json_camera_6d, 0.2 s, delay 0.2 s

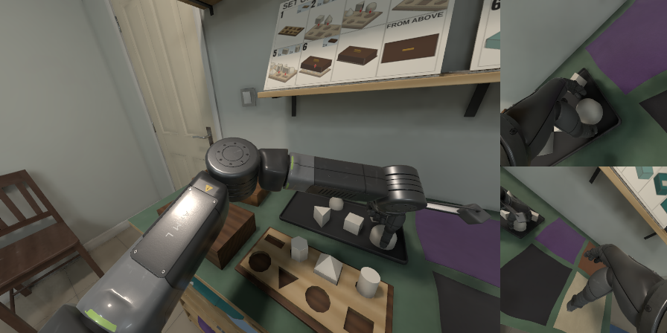R 475 79 63, 10 90 43, 56 -41 72, 96, tips 15 -12 123, 21 106 124, 4 106 125, -13 107 122, -28 104 102. L 366 178 453, 10 90 43, -62 40 -67, 70, tips 15 -4 124, 24 -89 125, 7 -89 125, -10 -40 66, -22 -39 59. Base. Head 34 17. Camera 429, -10 -90 -43
{"right": {"position": [0.475, 0.079, 0.063], "rotation": [-0.824, -0.167, 0.541, 0.558, -0.405, 0.724], "gripper": 0.096, "thumb": [0.015, -0.012, 0.123], "index": [0.021, 0.106, 0.124], "middle": [0.004, 0.106, 0.125], "ring": [-0.013, 0.107, 0.122], "little": [-0.028, 0.104, 0.102]}, "left": {"position": [0.366, 0.178, 0.453], "rotation": [0.774, 0.200, -0.600, -0.624, 0.396, -0.674], "gripper": 0.070, "thumb": [0.015, -0.004, 0.124], "index": [0.024, -0.089, 0.125], "middle": [0.007, -0.089, 0.125], "ring": [-0.010, -0.040, 0.066], "little": [-0.022, -0.039, 0.059]}, "base": [0.000, 0.000, 0.000], "head": [0.602, 0.300]}

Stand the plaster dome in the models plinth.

{"right": {"position": [0.475, 0.079, 0.063], "rotation": [-0.824, -0.167, 0.541, 0.558, -0.406, 0.724], "gripper": 0.096, "thumb": [0.015, -0.012, 0.123], "index": [0.021, 0.106, 0.124], "middle": [0.004, 0.106, 0.125], "ring": [-0.013, 0.107, 0.122], "little": [-0.028, 0.104, 0.102]}, "left": {"position": [0.367, 0.186, 0.456], "rotation": [0.774, 0.200, -0.601, -0.625, 0.396, -0.673], "gripper": 0.070, "thumb": [0.015, -0.004, 0.124], "index": [0.024, -0.089, 0.125], "middle": [0.007, -0.089, 0.125], "ring": [-0.010, -0.040, 0.066], "little": [-0.021, -0.039, 0.059]}, "base": [0.000, 0.000, 0.001], "head": [0.602, 0.300]}
